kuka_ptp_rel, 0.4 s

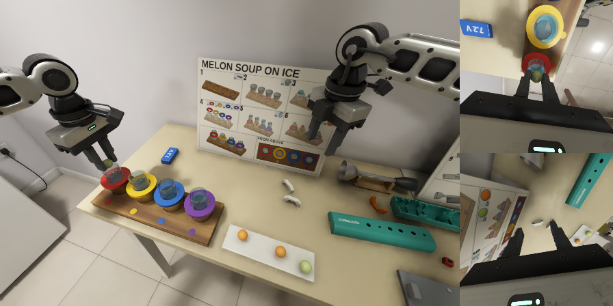R joints 96 31 -89 83 -85 95 -68, 503 -143 164, 0 -1 -100, -86 -51 0, 54. L joints 78 77 -74 110 90 -95 -68, 387 373 123, 0 0 -100, -99 16 0, 23. Torso joints 383. Base. Head 10 42. Camera 122 14 443, 73 13 -67, 17 -98 0

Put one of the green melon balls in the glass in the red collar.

L: PTP_REL {A1 -0.98, A2 0.05, A3 -0.50, A4 -0.06, A5 -0.64, A6 1.30, A7 -0.13}
L: GRIP(37.6)
